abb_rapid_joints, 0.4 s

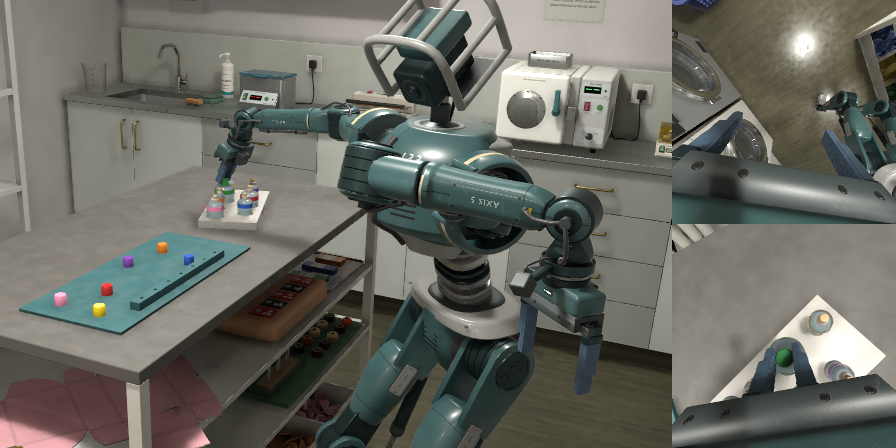R joints 94 104 -99 57 -94 59 13, 238 -843 91, 24 -38 -90, -85 -53 0, 23. L joints 109 13 79 112 70 88 53, 164 571 204, 0 0 -100, 0 -100 0, 110. Torso joints 386. Base. Camera 817 1320 706, -38 -87 -32, -92 39 4
T_ROB_R: MoveAbsJ [93.7,103.7,-99.2,57.5,-93.7,59.1,13.4], vmax, fine, tool0;
T_ROB_R: g_MoveTo 22.6;
T_ROB_L: MoveAbsJ [109.3,13.4,79.2,112.0,70.3,88.5,53.0], vmax, fine, tool0;
T_ROB_L: g_MoveTo 110.0;
Set_torso [385.9];
Set_base [0.0,0.0,0.0];

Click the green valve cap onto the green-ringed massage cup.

T_ROB_R: MoveAbsJ [96.2,103.7,-101.5,57.1,-93.9,59.0,13.1], vmax, fine, tool0;
T_ROB_R: g_MoveTo 0.0;
T_ROB_L: MoveAbsJ [109.4,13.4,79.1,112.0,70.2,88.6,53.1], vmax, fine, tool0;
Set_torso [384.8];
Set_base [-0.1,-0.2,0.0];
